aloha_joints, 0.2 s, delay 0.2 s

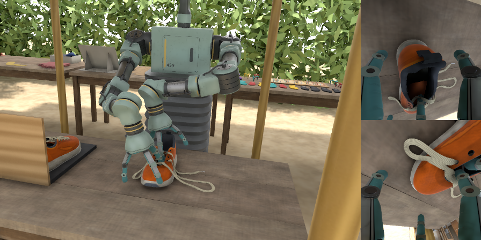R joints 53 6 -40 64 89 -117 -24, 591 -29 49, 0 29 -96, -16 94 29, 142, tips 0 -82 146, 71 41 147, -71 41 146. L joints 79 3 -103 97 116 -116 75, 406 0 57, 2 29 -96, -49 84 24, 142, tips 0 82 147, 71 -41 146, -71 -41 146. Torso joints 393. Base. Camera 1448 172 535, -94 -11 -32, -13 99 5
[1.374, 0.047, -1.804, 1.688, 2.022, -2.025, 1.302, 1.00, 0.000, 0.082, 0.147, 0.071, -0.041, 0.146, -0.071, -0.041, 0.146, 0.929, 0.098, -0.690, 1.117, 1.546, -2.044, -0.426, 1.00, 0.000, -0.082, 0.146, 0.071, 0.041, 0.147, -0.071, 0.041, 0.146, 0.393, 0.000, 0.000, 0.000]

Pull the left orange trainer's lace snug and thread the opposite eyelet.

[1.355, 0.056, -1.808, 1.681, 1.998, -2.018, 1.289, 1.00, 0.000, 0.082, 0.147, 0.071, -0.041, 0.146, -0.071, -0.041, 0.147, 0.925, 0.087, -0.691, 1.090, 1.518, -2.013, -0.455, 1.00, 0.000, -0.083, 0.146, 0.071, 0.041, 0.147, -0.071, 0.041, 0.147, 0.393, 0.000, 0.000, 0.000]
